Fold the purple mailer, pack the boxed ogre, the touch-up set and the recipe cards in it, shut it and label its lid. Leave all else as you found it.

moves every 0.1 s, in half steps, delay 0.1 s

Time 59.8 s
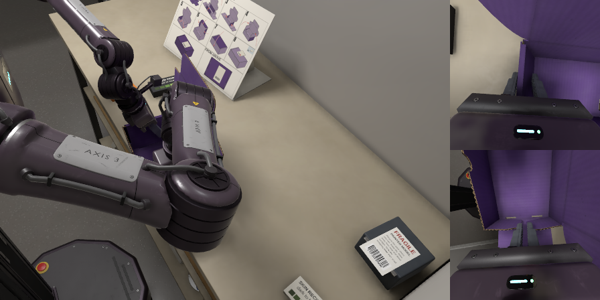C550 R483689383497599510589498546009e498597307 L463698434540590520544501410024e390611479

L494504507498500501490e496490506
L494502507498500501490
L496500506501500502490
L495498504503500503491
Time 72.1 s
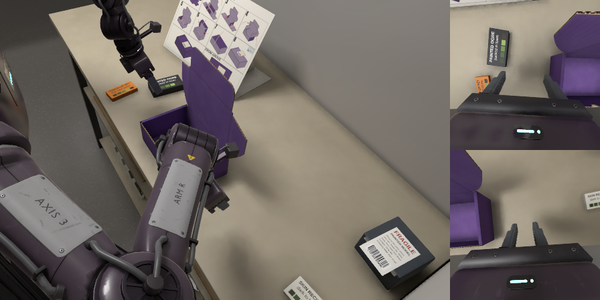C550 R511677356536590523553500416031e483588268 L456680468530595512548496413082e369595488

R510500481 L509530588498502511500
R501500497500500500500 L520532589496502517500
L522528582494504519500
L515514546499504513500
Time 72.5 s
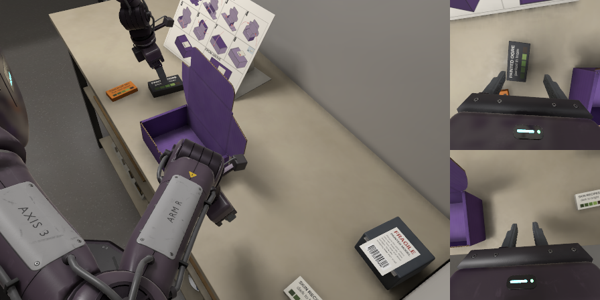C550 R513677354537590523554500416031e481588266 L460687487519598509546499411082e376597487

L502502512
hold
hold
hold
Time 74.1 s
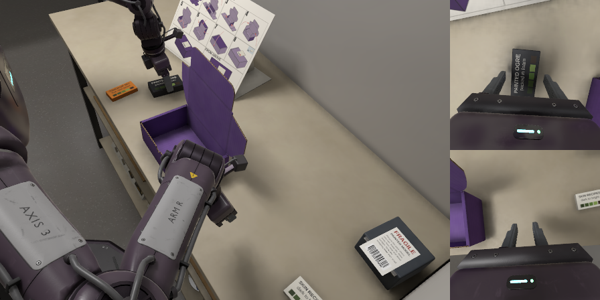C550 R513677354537590523554500416031e481588266 L462702490516598509545500411082e382602485

L500520500500500500460
L497506499
L499500498502500499460
L499498498502500499460
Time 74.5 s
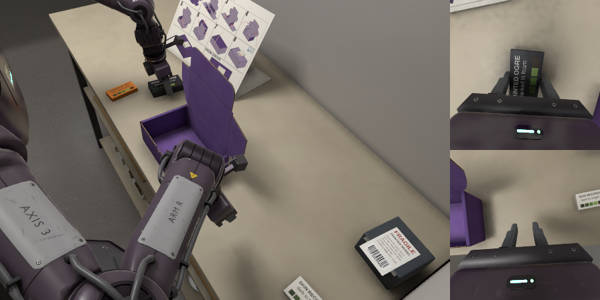C550 R513677354537590523554500416031e481587266 L462705490516598509545501411057e383603484

L499498498500500500490
L500498500499500498490
L500498500499500498490
hold
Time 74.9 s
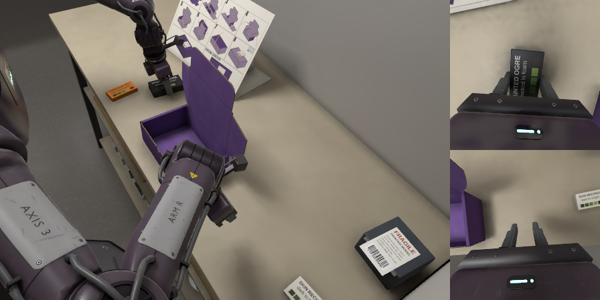C550 R513677354537590523554500416031e481588266 L462705490517598509545500411057e383603484

hold
L497498499
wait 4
L497498499
L497496497
hold
hold
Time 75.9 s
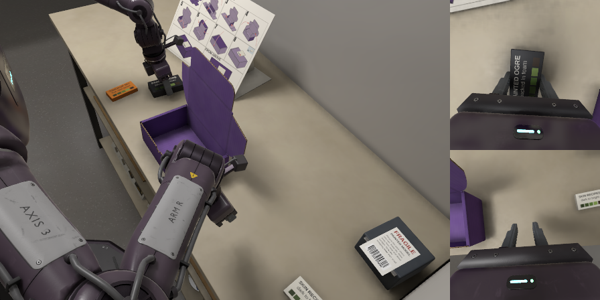C550 R513677354537590523554500416031e481588266 L462705490517598509545500411057e382603485

hold
L494458483
L489420464
L475416445494494507500
L462432433489490511500
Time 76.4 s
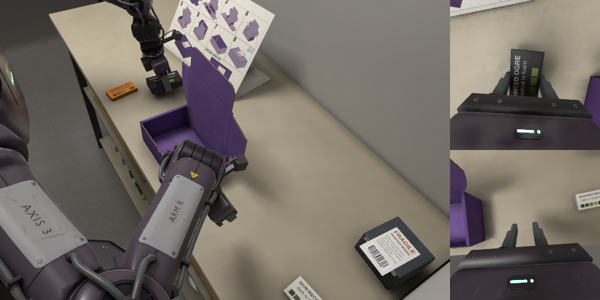C550 R513677354537590523554500416031e481587266 L460694485517598508546500411057e378599486

L460438427488488509500
L463440424489488506500
L473446416491490503500e502480506
L485456409492494501500e522466507
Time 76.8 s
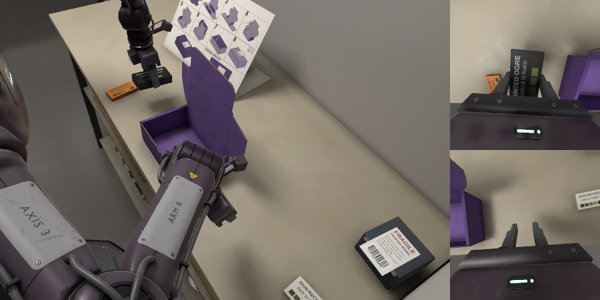C550 R513677354537590523554500416031e481588266 L452681469511599502554495416057e376595488

L505470404493500498500e539474502
L524482404495504498500
L540490406496510495500e572502486
L552492410498514494500e581496483
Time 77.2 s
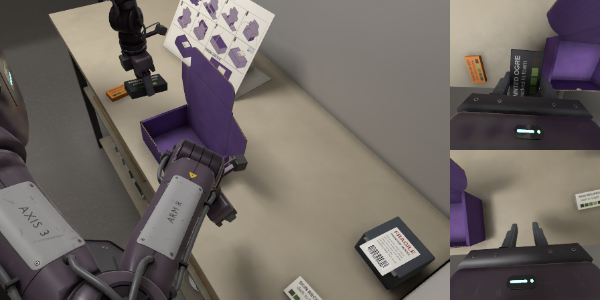C550 R513677354537590523554500416031e481588266 L455675448512599497553491416057e387593487

L557494417504510494500
L558498421511504494500
L562504426516494496500
L559516435519484499500
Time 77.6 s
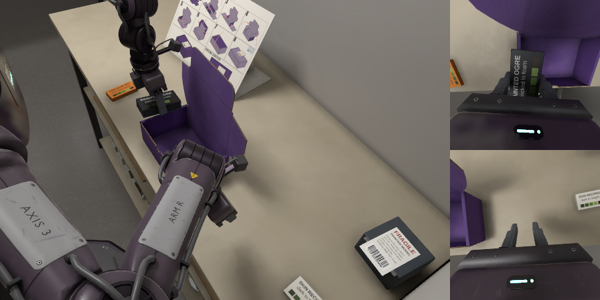C550 R513677354537590523554500416031e481588266 L467675432516599500547492412057e402594481

L551546464513488500500
L538578494506496500500
L519594510
L504594511
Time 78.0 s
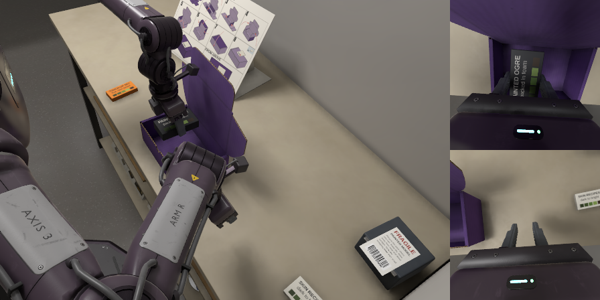C550 R513678353537590523554500416031e481588266 L479687424515598511554501416057e419602467

L498576507
L497552503499500498510
L496530501
L496516501
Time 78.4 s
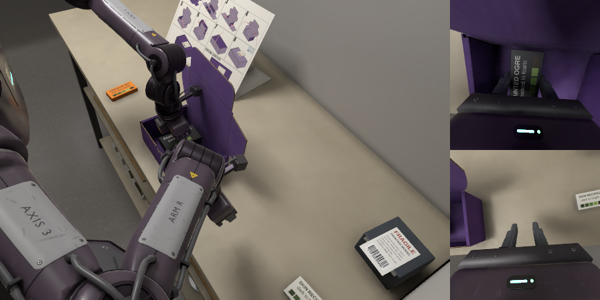C550 R513677354537590523554500416031e481588266 L480702425515598511554501416057e418608465

hold
L496500501
hold
hold
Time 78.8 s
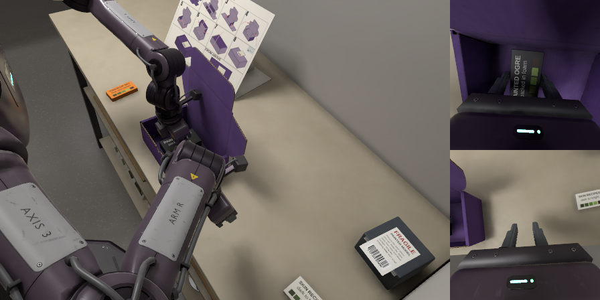C550 R513677354537590523554500416031e481588266 L480704425516598511554500416067e418608465

hold
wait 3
L497500503
hold
hold
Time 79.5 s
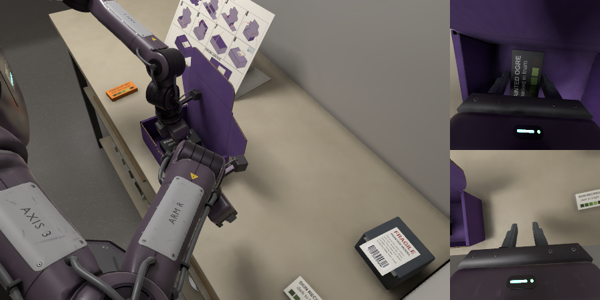C550 R513677354537590523554500416031e481588266 L480704425516598510554500416067e418608465

hold
L498452501e507476508
L495406498e508456516
L484392491e503452520
L467404487500500500503e505440519
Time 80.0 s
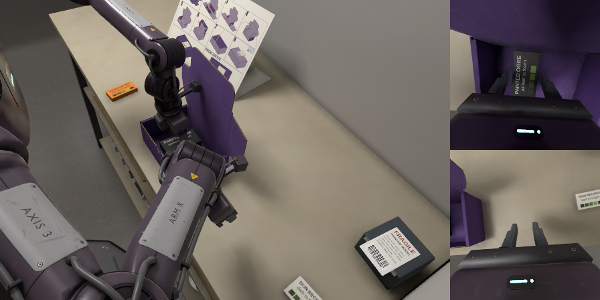C550 R513677354537590523554500416031e481588266 L479691424516598510554500416067e418601469

L449422502498498501500e494422530
L433444527495496504500e469422543
L427470557494496507500e437448555
L429490578494496507500e418474554
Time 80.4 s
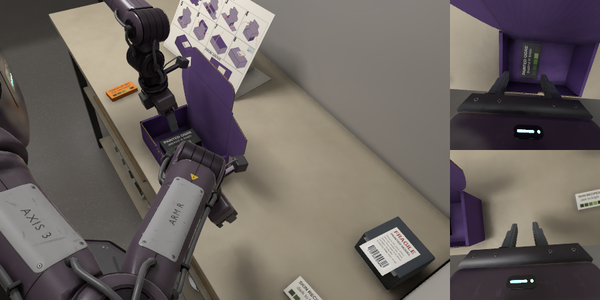C550 R513677353537590523554500416031e481588266 L468676427515599509555499417070e411586478

L429502584493494505500e404488551
L430504586493494505500
L431508583496494506500
L433514583496496508500
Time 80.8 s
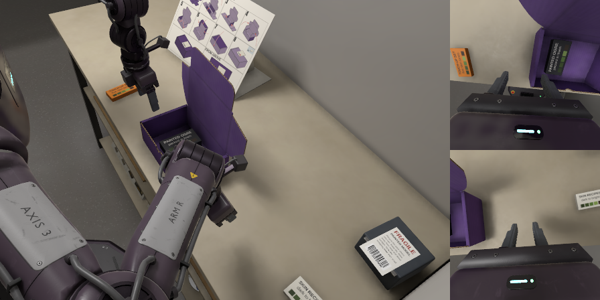C550 R513677354537590523554500416031e481588266 L453677446511599504559497419070e389584488

L434520582496496508500
L435524584496494508500e428492508
L434528582496494508500e435496503
L434528582498494507500e438502500
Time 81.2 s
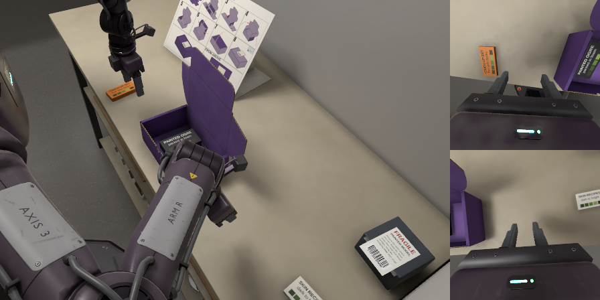C550 R513677354537590523554500416031e481588266 L441681462505600502561498421070e375584490

L434526582498494507500e441506496
L438524574498494507500e454502496
L461514544
L488502515500498500500
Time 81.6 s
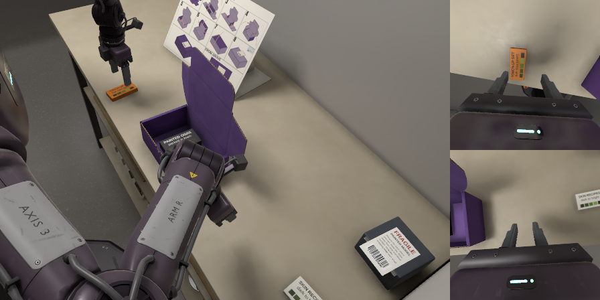C550 R512677354537590523554500416031e481588266 L426688481500600500565500424070e361584489

hold
hold
hold
hold
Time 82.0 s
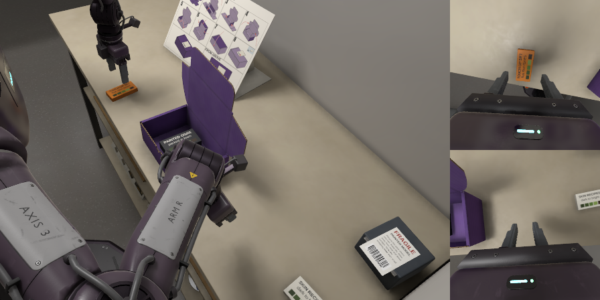C550 R513677354537590523554500416031e481588266 L426687482500600500565500424070e360584489

L499500496
hold
hold
L499498498
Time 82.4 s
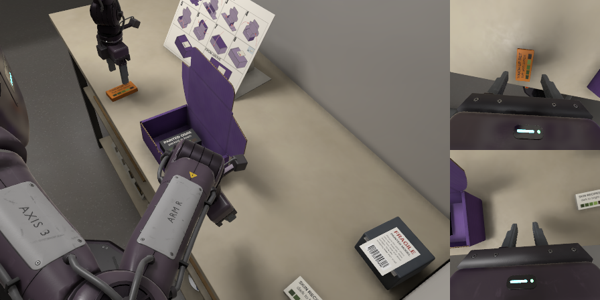C550 R513677354537590523554500416031e481588266 L426688481500600500565500424070e361584489

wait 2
L497530499500502500500
L496560501
L496572501
L498568501500500500460
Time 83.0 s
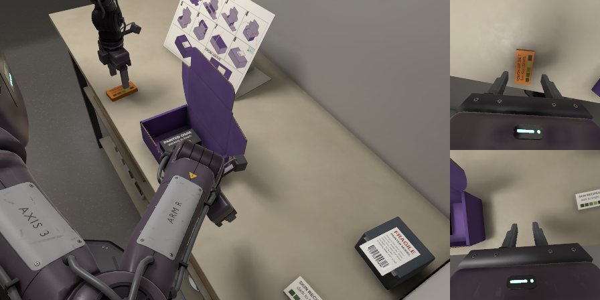C550 R513677354537590523554500416031e481588266 L426696482500600500565500424070e364588489

L497546499500500500460
L497522499500500500460
hold
L497500499502500499460
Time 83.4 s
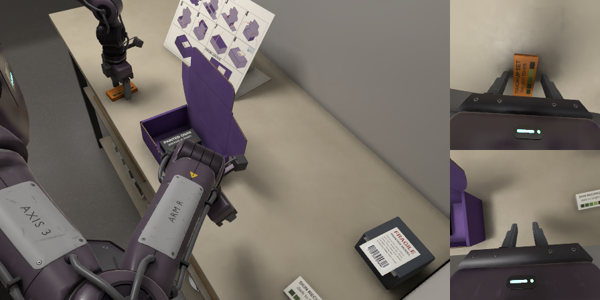C550 R513677354537590523554500416031e481588266 L426705482499600500565500424059e367590489

L499498498502500499460
L499498498500500500490
L499500498499500498490
L498498501499500498490
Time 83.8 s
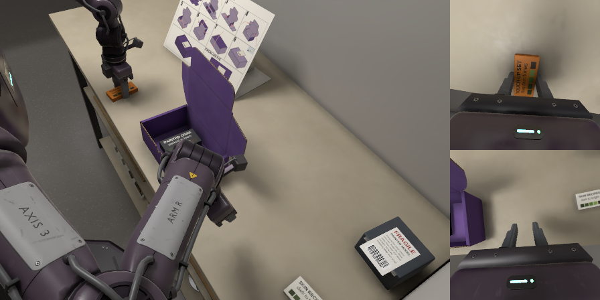C550 R513677354537590523554500416031e481588266 L426705482499600500565501424044e367590489

hold
hold
hold
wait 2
L514464474
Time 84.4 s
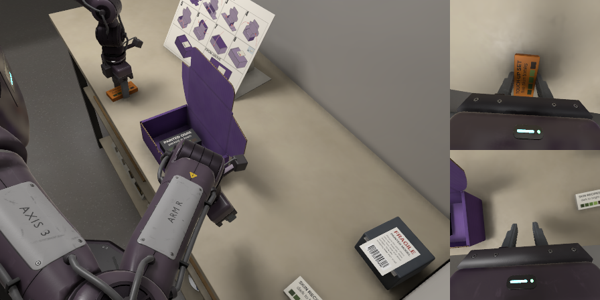C550 R513677354537590523554500416031e481588266 L426705482500600500565500424044e366590489

L532430450e518480504
L545422438500502500500
L552432434498504501500
L557444430498506501500
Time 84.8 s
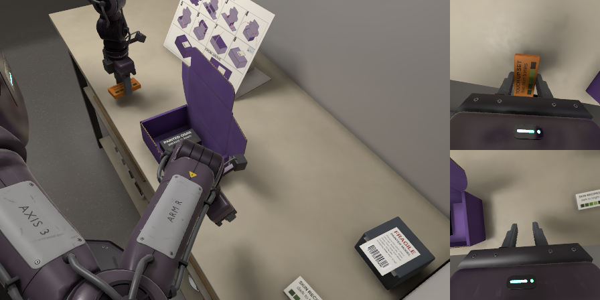C550 R513677354537590523554500416031e481588266 L432694473500600500564500423044e369587489

L561452428499506496500
L560458426498504494500
L559460425498504494500e567492492
L558462421495504493500e572490486
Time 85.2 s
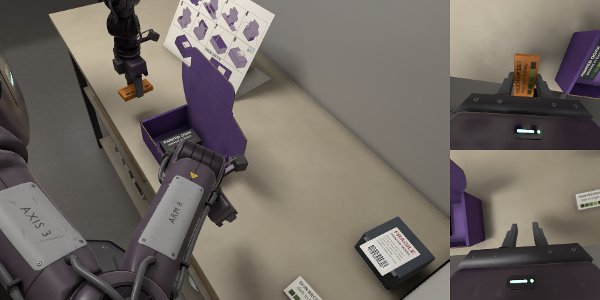C550 R513677354537590523554500416031e481588266 L447682456503600498561497421044e386586488

L559466418495504493500
L561474418496504495500
L561482418497504497500
L561490418497504499500
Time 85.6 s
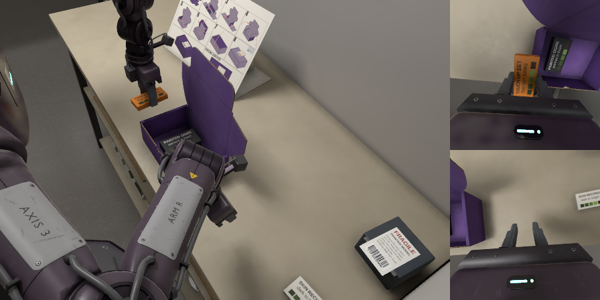C550 R513677354537590523554500416031e481588266 L460675438506600496558493419044e402586483

L563494417498504501500e595504445
L564498419501504502500e597502434
L564502419503504503500e594502425
L560506420507504506500
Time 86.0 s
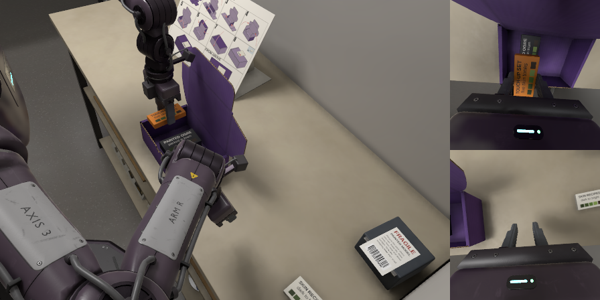C550 R513677354537590523554500416031e481588266 L475675419504600495556494417044e423587469

L556514426507504508500e583500403
L548546457506502504500e559510418
L538576492503500501500
L521596509
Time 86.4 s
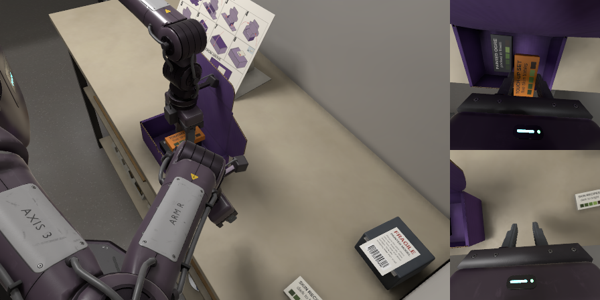C550 R513678353537590523554500416031e481588266 L487682406499600500554501416044e436590452

L508598510
L500578506
L497552503501500497510
L496530501
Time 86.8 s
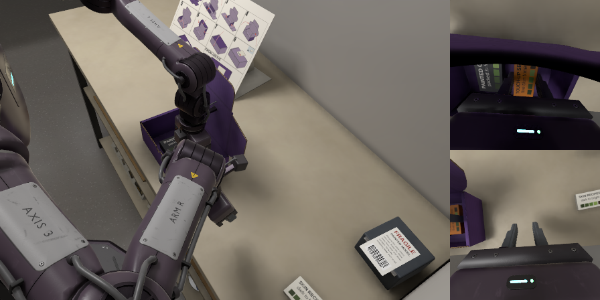C550 R513677354537590523554500416031e481588266 L490701408499600500555500416044e436600446

L496514500
L496504501
hold
hold
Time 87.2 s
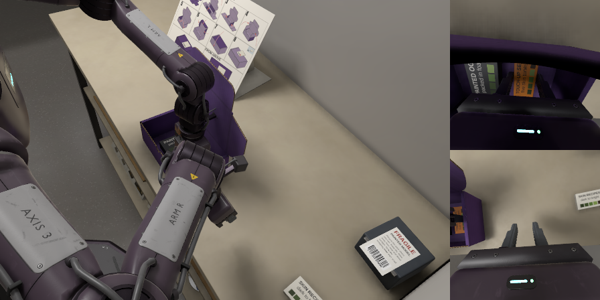C550 R513677354537590523554500416031e481588266 L489704408500600500555500416054e436601446

hold
hold
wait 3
L495498504
hold
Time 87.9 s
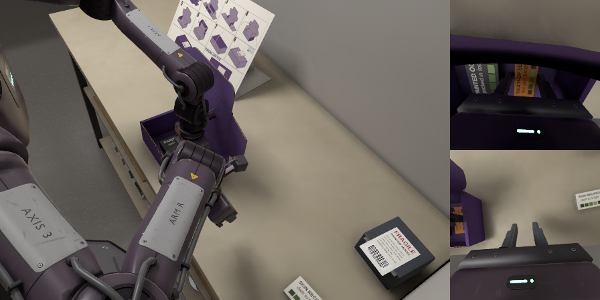C550 R513677354537590523554500416031e481588266 L489704408500600500555500416054e436601446

hold
hold
R517504483487478500540 L498452501e505470509
R541508466474456503540 L496408500e506450521
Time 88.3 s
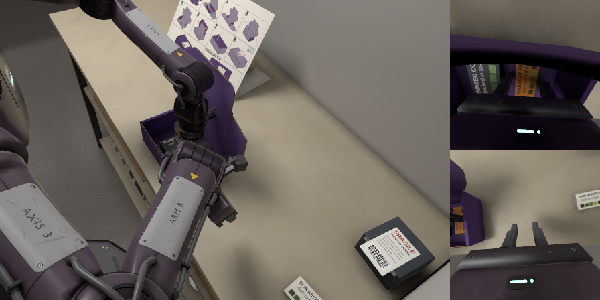C550 R514678352535591522559497419031e481587266 L489700408500600500555500416054e436598447

R549510460470448505540 L485392493e500446528
R547510461470448505540 L468402488e494452530
R545508460470450505535 L450422504498502501500e481468541
R546508462470450505500 L433448525e465478556
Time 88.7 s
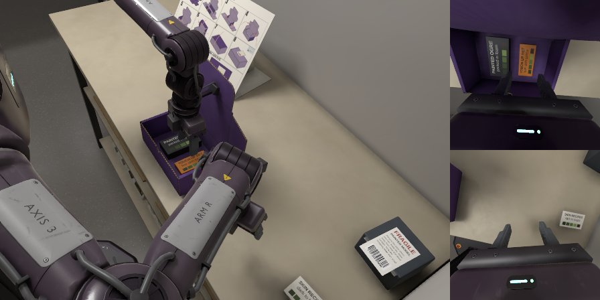C550 R526681343524596512586485450074e484586270 L483680407500600500554500416054e433588456

R546508464469448503500 L424470554498502501500e452466567
R547510461469448503500 L423488575e441466571
R547508461469448503500 L424496582e431480568
R547510459470448505500 L422498578e425494562
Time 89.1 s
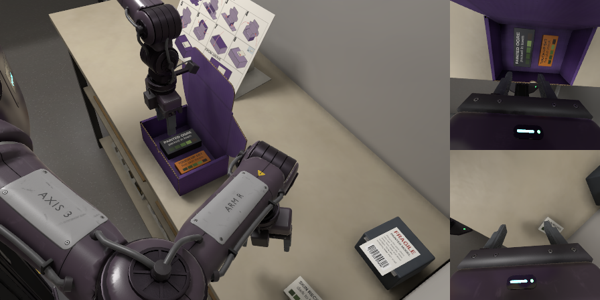C550 R537683335519598498598481492080e489587276 L467676421500600499553499415054e420582472

R547510459470450505500 L422498578e415494559
R547510459469450503500 L422502578500498500500e413492552
R547508461469448503500 L425502579
R547508461469448503500 L423502580501498502500
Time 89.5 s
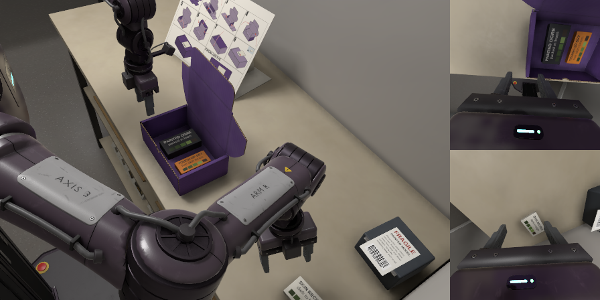C550 R548686325519597483593488534080e494587284 L451676439500600499554499416054e399580485

R547508461469448503500 L422504578
R544508462471452502500 L428504571503500501500
R526504478483470500500 L454502543
R508500493 L484500514
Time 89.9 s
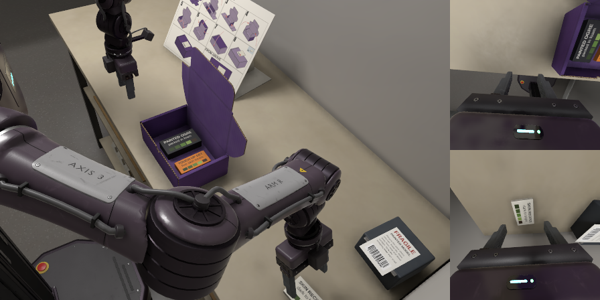C550 R557687319524593472577499563080e496587290 L437677453500600500554500416054e380580489

L498500501500500500500
hold
hold
hold
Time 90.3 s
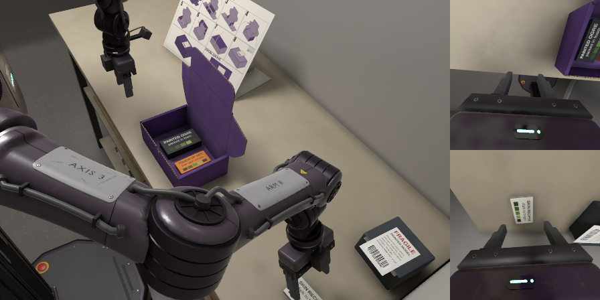C550 R557688318524593472577499564080e496587290 L438677453500600500554500416054e380580489

R496496500498500501500
R497512497 L497498499
R500542494500502500500
R500562489
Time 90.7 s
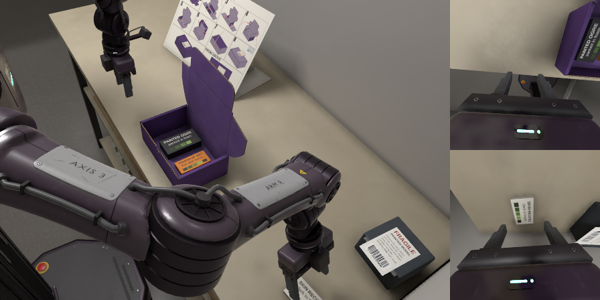C550 R557692317524593471578500563080e496589292 L437677453500600500554500416054e380580489

R503566490500502500500
R503552490500500500460
R500528496500500500460
R499510498500500500460
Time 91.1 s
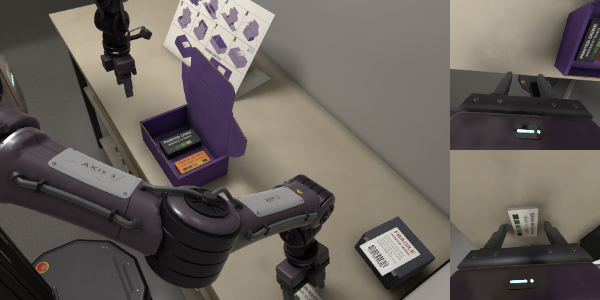C550 R558703316523593470578501562080e497595296 L438677453500600500554500416054e380580489

hold
R497498499500500500460
R498496501500500500460
R498496501500500500490
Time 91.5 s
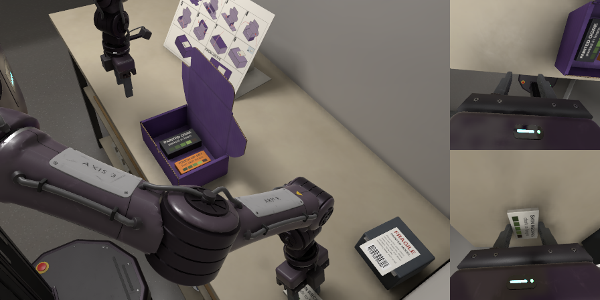C550 R558704316523593470578501563055e497595296 L438677453500600500554500416054e380580489

R498496501500500500490
R497498499500500500490
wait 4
R495496498
R495494498
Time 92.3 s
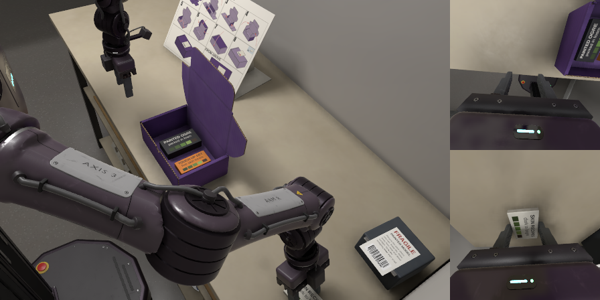C550 R558704315523593470578501563055e497595296 L438677453500600500554500416054e380580489

hold
hold
hold
R481464524e505480502
R464432547499498498500e507462495
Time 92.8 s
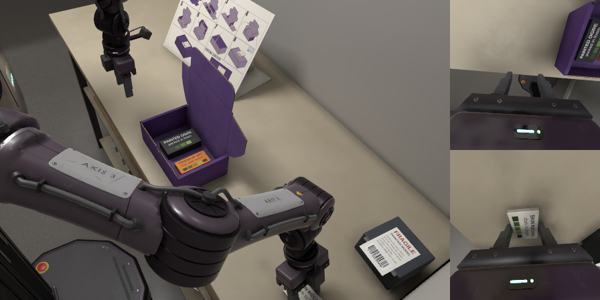C550 R557703316522593470578501562055e497593295 L438677453500600500554500416054e380580489

R451428559499490498500e502466489 Le508494499
R441440560501482502500
R434454563503476501500
R428466565504470500500
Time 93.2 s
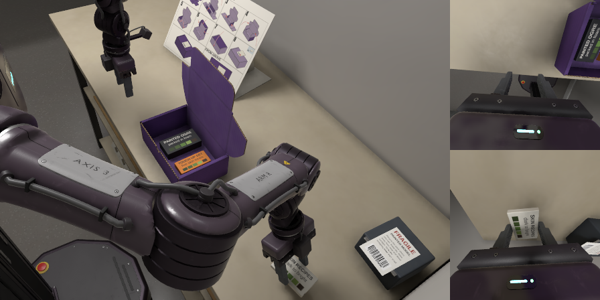C550 R547689329526593474571500570055e496587291 L438677453500600500554500416054e380579489

R427472568504468500500
R429474567504470499500
R428474570504472499500e508490516
R428476570504472499500
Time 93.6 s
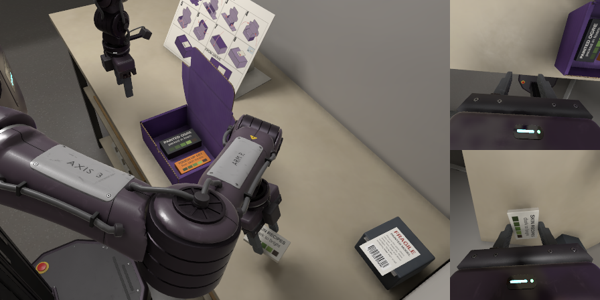C550 R531683344532593483553497585055e497585291 L438677453500600500554500416054e380579489

R428478571504470499500
R429478573504470499500
R432480574504470499500e516482554
R432482576504468499500e517464568
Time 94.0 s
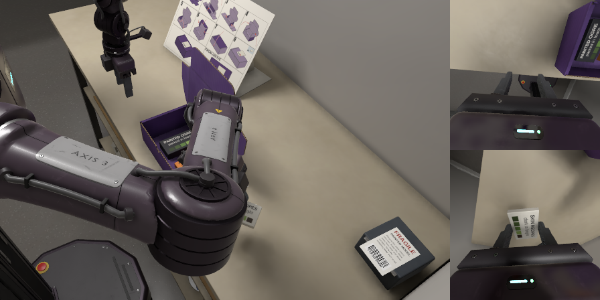C550 R516678360536593493533494594055e499583299 L437677453500600500554500416054e380579489

R432482576501466497500e515468575
R434484576499466498500e506480579
R435486578499466498500e506474590
R438490579499464498500e499476590
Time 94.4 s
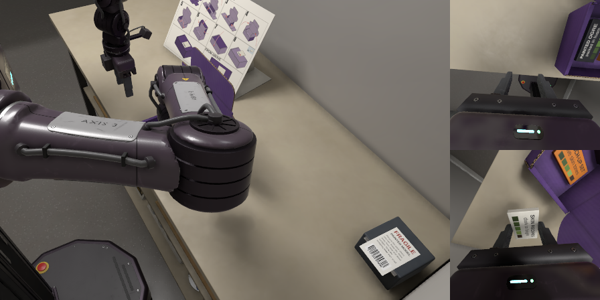C550 R502675377538593503508493599055e501576317 L437677453500600500554500416054e380579489

R438490581497464499500
R439494582496464500500
R443498583497464497500
R446500584497464499500
